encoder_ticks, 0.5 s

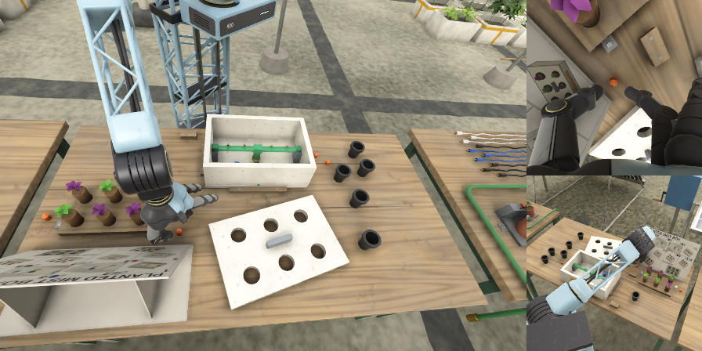R joints 72 70 36 69 -40 56 -126, 552 -657 62, -1 5 -100, -8 100 5, 36, tips 0 -31 176, 30 123 158, 0 28 178, -30 125 157. Torso joints 581. Camera 859 -771 716, -30 51 -81, 77 63 12
2871,2840,2456,2833,1594,2688,616,36,0,-31,176,30,123,158,0,28,178,-30,125,157,581

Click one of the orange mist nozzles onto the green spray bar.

2864,2867,2443,2825,1588,2666,616,17,0,-21,176,30,125,157,0,18,178,-30,124,157,581
